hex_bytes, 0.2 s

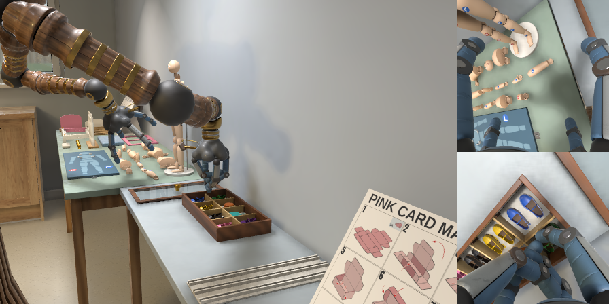R -60 432 1421, 0 100 0, 92 0 38, 0, tips 0 36 114, 20 0 179, 1 -8 139, 9 -1 160. L -385 319 1734, 38 78 49, 70 10 -70, 195, tips 0 110 179, 110 0 179, 0 -110 179, -110 0 179. Base. Camera 500, 0 21 98, 100 0 0

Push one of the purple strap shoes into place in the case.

8177E17FF837882795FFF800800800800800800800800800800800800800800800800800800000800800800800800800800800800800800800800800800
